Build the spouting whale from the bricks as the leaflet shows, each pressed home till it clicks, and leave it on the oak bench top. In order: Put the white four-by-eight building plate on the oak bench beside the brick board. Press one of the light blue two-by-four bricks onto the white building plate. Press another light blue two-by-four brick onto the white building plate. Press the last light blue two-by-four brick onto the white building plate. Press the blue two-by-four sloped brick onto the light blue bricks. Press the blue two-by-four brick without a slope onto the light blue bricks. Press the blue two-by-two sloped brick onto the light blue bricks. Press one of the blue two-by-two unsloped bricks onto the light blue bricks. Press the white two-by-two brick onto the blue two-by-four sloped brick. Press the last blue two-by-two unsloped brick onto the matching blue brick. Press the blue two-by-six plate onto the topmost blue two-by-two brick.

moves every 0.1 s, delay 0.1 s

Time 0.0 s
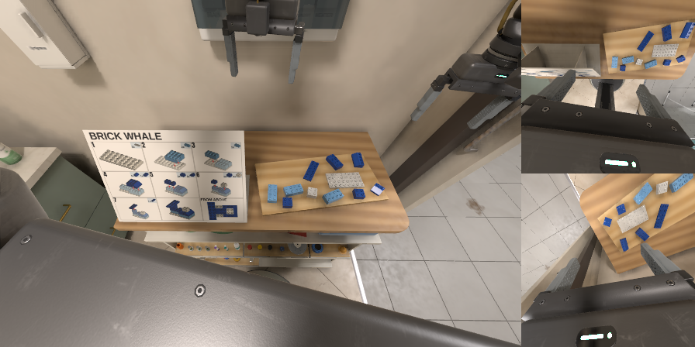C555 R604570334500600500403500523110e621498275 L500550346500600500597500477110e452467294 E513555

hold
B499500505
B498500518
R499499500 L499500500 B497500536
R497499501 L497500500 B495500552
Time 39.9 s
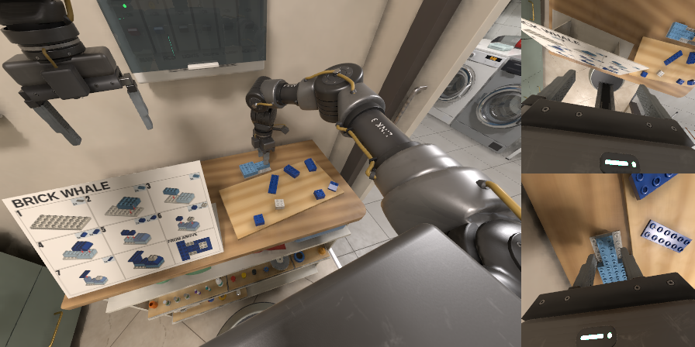C548 R503637394500600500540500408051e545548355 L430553322500600500592500540110e424470251 E476548

R543496499500505500500
R553495499500505500500
R558495499500506500500
R559496498500507500500
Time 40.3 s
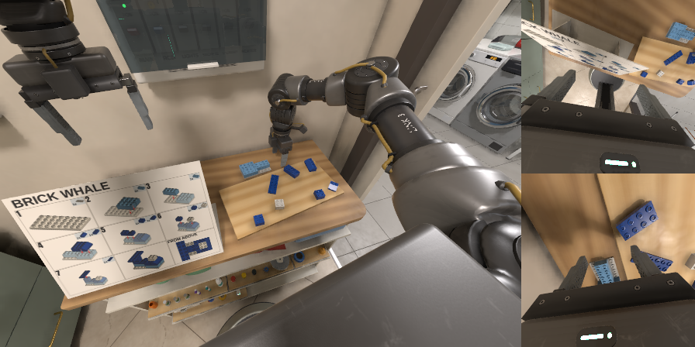C548 R522636393500600500533500406077e561545355 L430553322500600500592500540110e424470251 E476548

R559498498499507500500
R555500499499506500500
R549501499500505500500
R537501499500504500500
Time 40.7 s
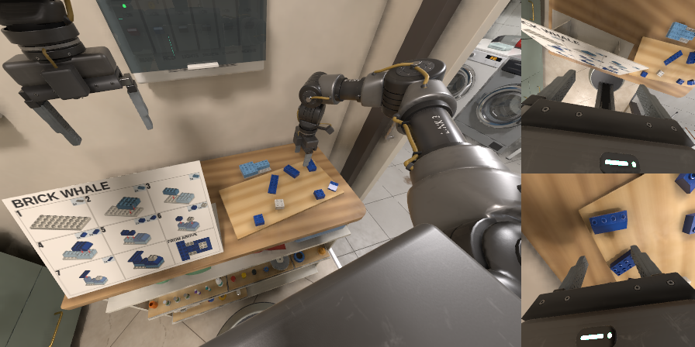C548 R545635393500600500524500403077e582545351 L430553322500600500592500540110e424470251 E476548

R525502499500503500500e517499494
R513506500e505499498
R504510500e501503500
R499509500
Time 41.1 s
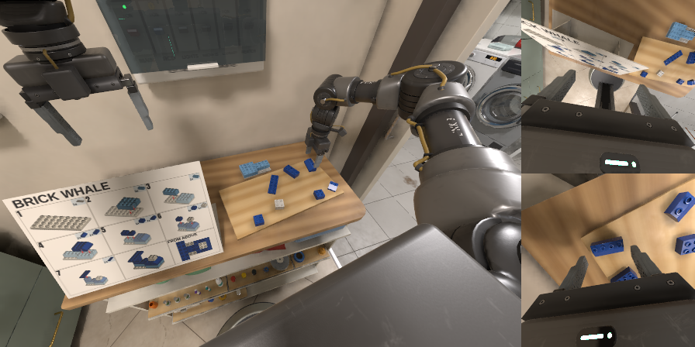C548 R554637393500600500521500402077e590545349 L430553322500600500592500540110e423470251 E476548

R500506500
R500503500
hold
hold
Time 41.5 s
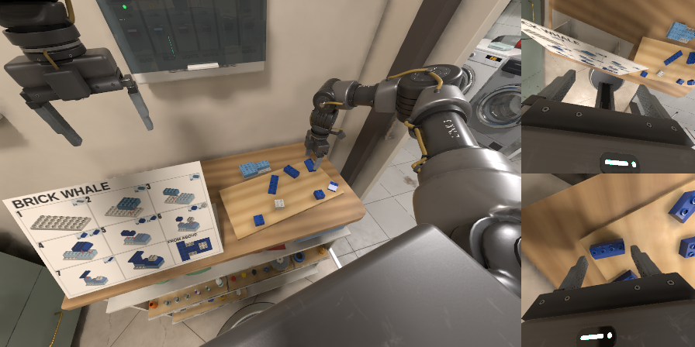C548 R554640393500600500521500402077e590547349 L430553322500600500592500540110e423470251 E476548

hold
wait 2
R500504500
R499509500
R499512500
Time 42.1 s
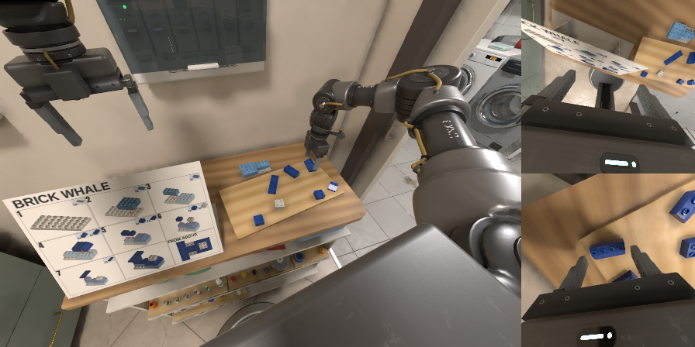C548 R554641393500600500521500402077e590547349 L430553322500600500592500540110e423470251 E476548

R499512500500501500500
R500510499
R500506499
hold
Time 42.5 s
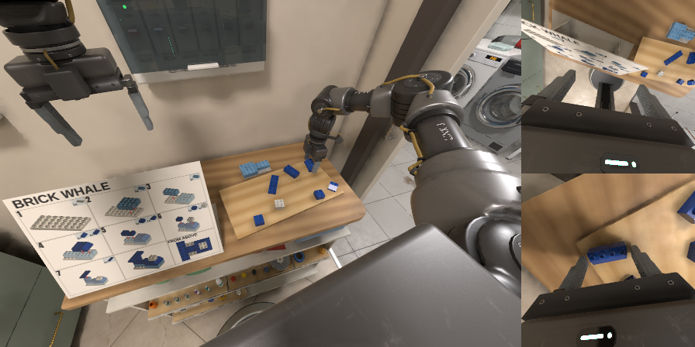C548 R554645392500600500520500402077e589550349 L430553322500600500592500540110e424470251 E476548

R500501500
R500500500
hold
R500499500500500500474
hold
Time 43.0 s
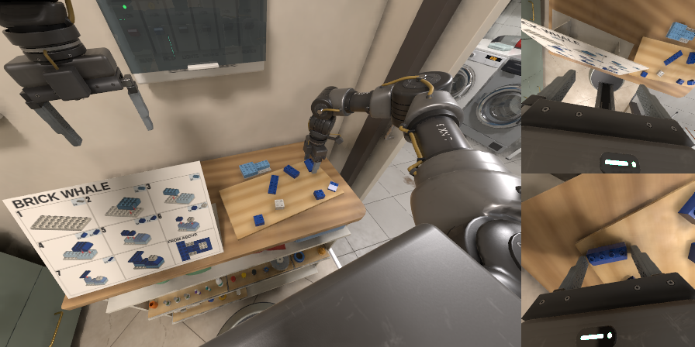C548 R554646392500600500520500402077e589550349 L430553322500600500592500540110e424470251 E476548

hold
R500500500
R500499500
R500493500
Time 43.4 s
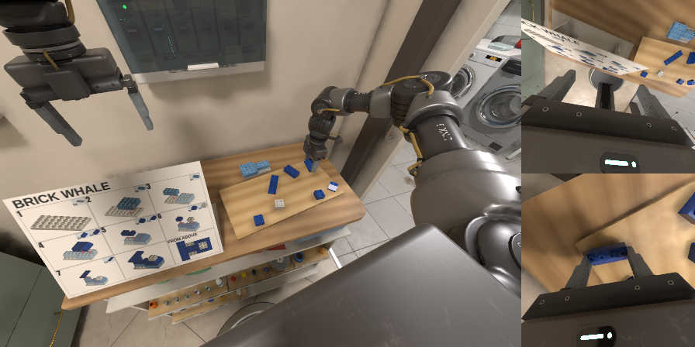C548 R554646393500600500520500402062e589550349 L430553322500600500592500540110e424470251 E476548

R500486500
R500480500
R498477499
R490484498500499500500
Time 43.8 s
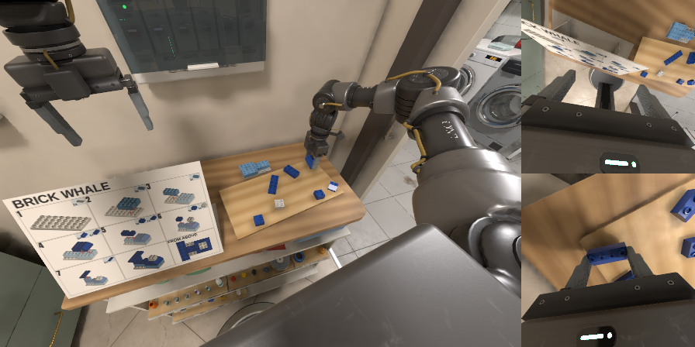C548 R554640393500600500520500402062e590548349 L430553322500600500592500540110e423470251 E476548

R480492498500498500500
R466497497500497499500
R453497496500496499500
R442496494500495500500e459495510
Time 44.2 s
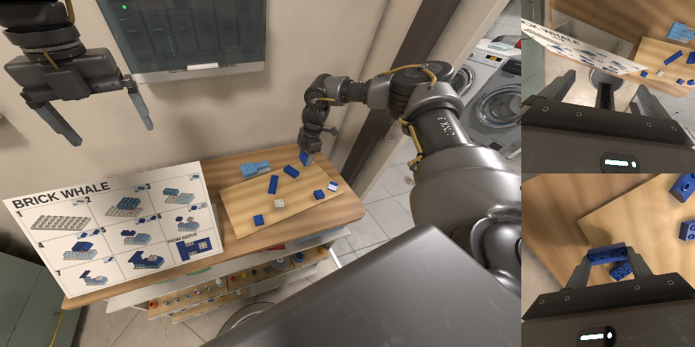C548 R544636392500600500523500403062e585546350 L430553322500600500592500540110e423470251 E476548

R437496493500494500500
R436496493500494500500
R434498492500495500500
R435500493500495501500
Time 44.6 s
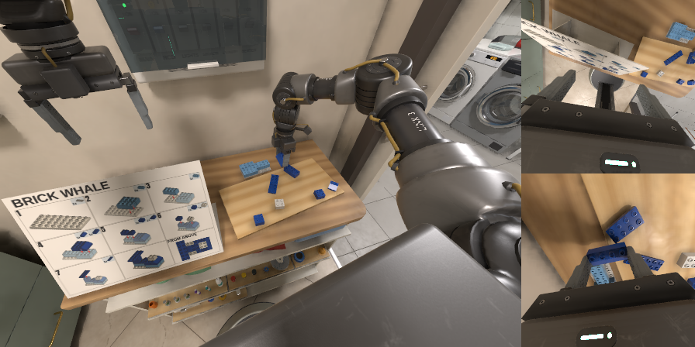C548 R518634389500600500531500405062e566544354 L430552322500600500592500540110e424470251 E476548

R435500494500494501500
R441501494500495500500
R447502494500496500500
R459501495500497500500
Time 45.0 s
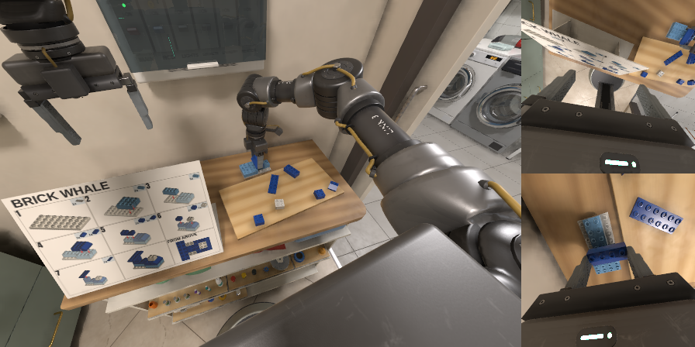C548 R493634386500600500538500407062e543546354 L430552322500600500592500540110e424470251 E476548

R472502497501497500500
R487507499
R496512500e494505499
R501510500
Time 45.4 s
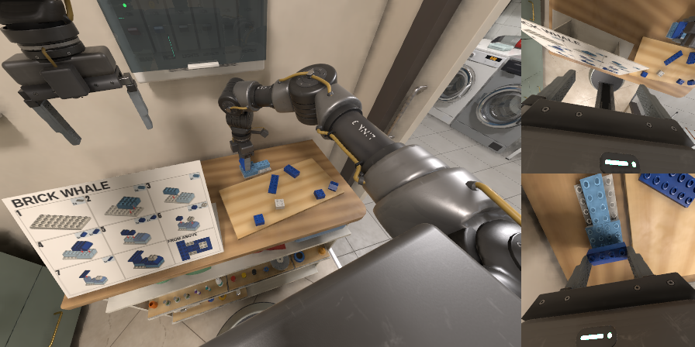C548 R482636386501600500541500409062e529548351 L430552322500600500592500540110e424470251 E476548

R500505500
hold
hold
hold
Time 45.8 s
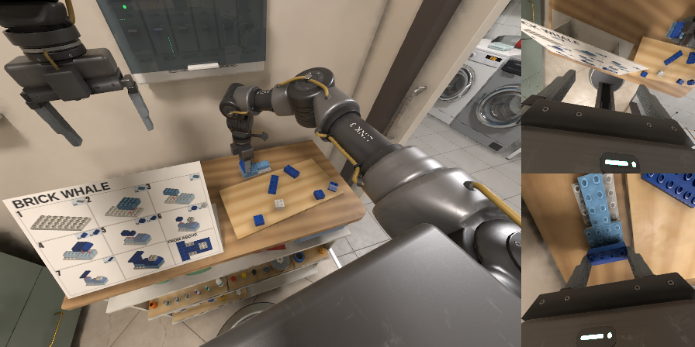C548 R482639386500600500541500409062e529550351 L430553322500600500592500540110e424470251 E476548

hold
hold
R500500500
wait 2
R500503500
R499506500500501500500
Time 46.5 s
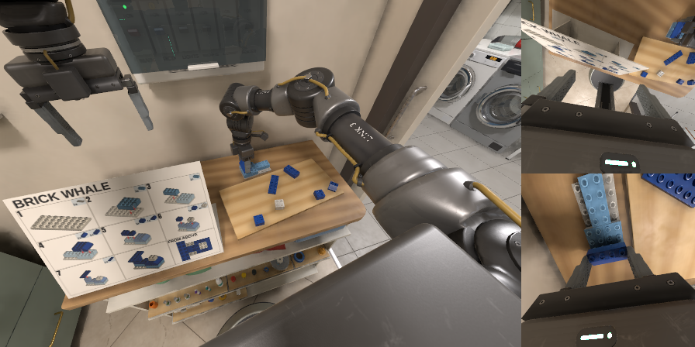C548 R482639386500600500541500409062e529550351 L430553322500600500592500540110e424470251 E476548

R499505500
R499503500
hold
hold
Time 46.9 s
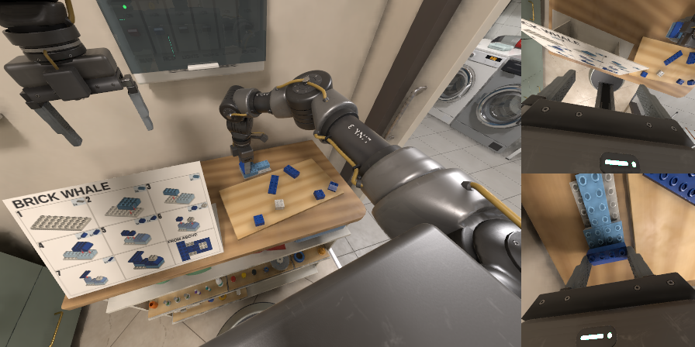C548 R482641386500600500540500408062e528551351 L430553322500600500592500540110e424470251 E476548

R500501500
R500503500
R500507500
R500511500
R501513500
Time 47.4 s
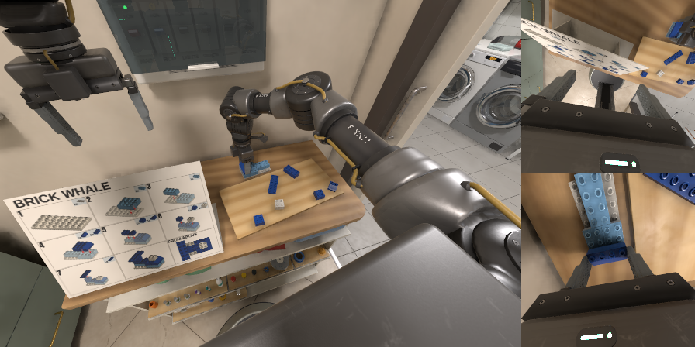C548 R482642386500600501540501408062e528552351 L430553322500600500592500540110e423470252 E476548

R501514500499500500500
hold
R500512500
hold
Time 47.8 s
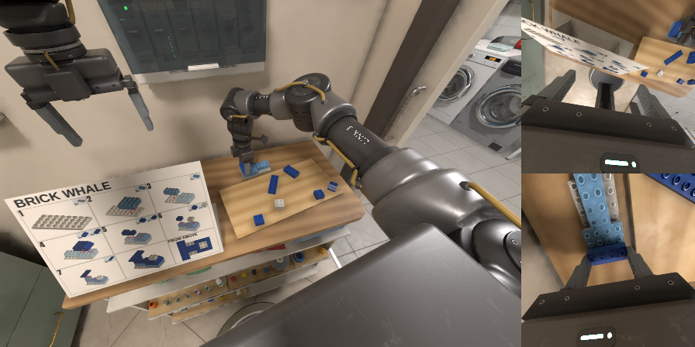C548 R482642386500600500540500408062e528552352 L430553322500600500592500540110e423470252 E476548

hold
R500506500500500500506
R500502500500500500514
R500500500500500500511
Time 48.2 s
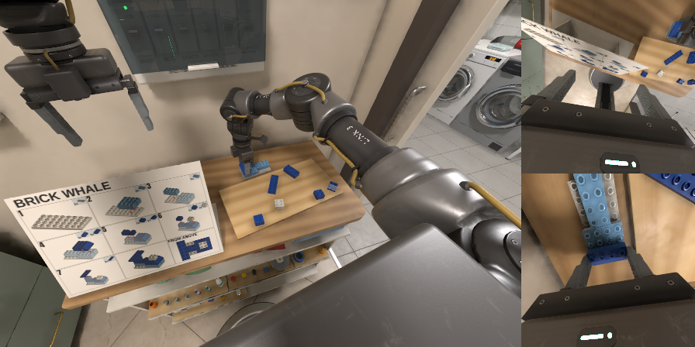C548 R482642386500600500540500408062e528552351 L430553322500600500592500540110e423470252 E476548

hold
R500498499500500500500
R500498499
R500493500
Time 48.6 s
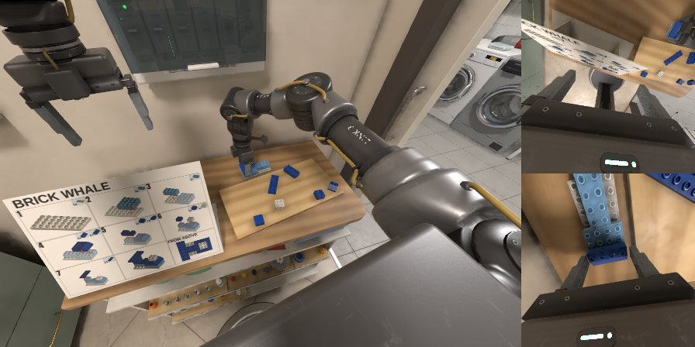C548 R482642386500600500540500408073e528552351 L430553322500600500592500540110e424470251 E476548

R500487500
R500483500
R502483500500500500504
R508488499500498500500
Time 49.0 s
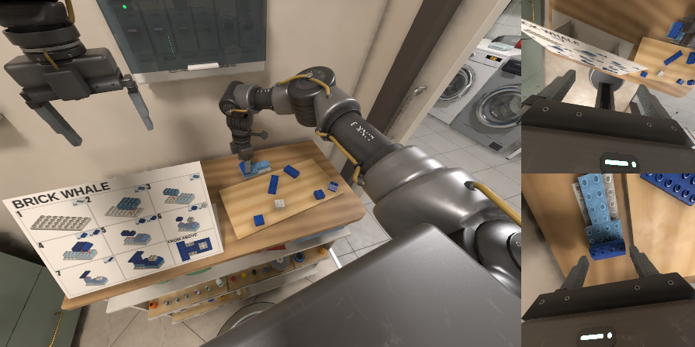C548 R482637385500600500540500408073e529549351 L430553322500600500592500540110e424470251 E476548

R517493499500497500500
R530497498500494500500
R541498498500492500500
R550498498499490500500e550490506
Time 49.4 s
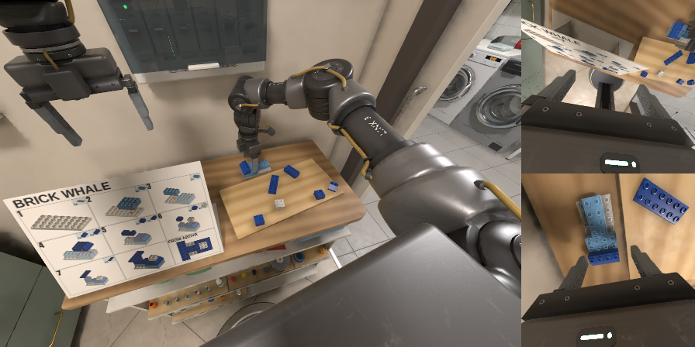C548 R491634385500600501546501411077e538546353 L430553322500600500592500540110e424470251 E476548

R554498497499490500500e552489503
R556500497500489500500
R555502497500489500500
R552504497500490499500
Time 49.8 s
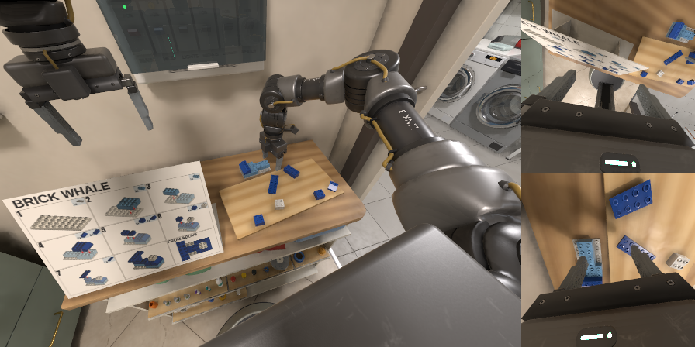C548 R513634384500600501559501419077e559542355 L430553322500600500592500540110e424470251 E476548

R546504497500491499500
R535504498499493500500
R524504498499495500500
R512507499
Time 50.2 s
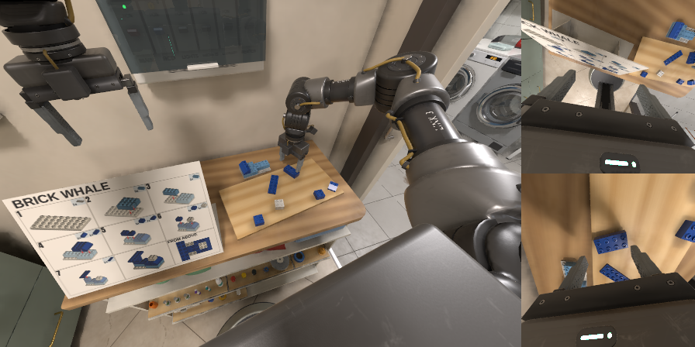C548 R530636383500600500568500426077e576542352 L430553322500600500592500540110e423470251 E476548

R503510500
R499510500
R499506500
hold
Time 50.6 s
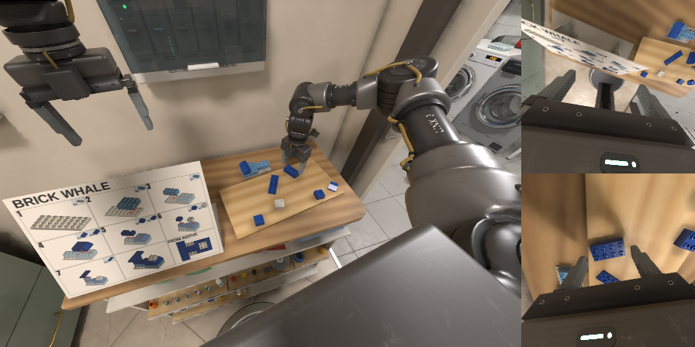C548 R532639383500600500569500427077e578544352 L430553322500600500592500540110e424470251 E476548

hold
R500500500
hold
hold
R500504500
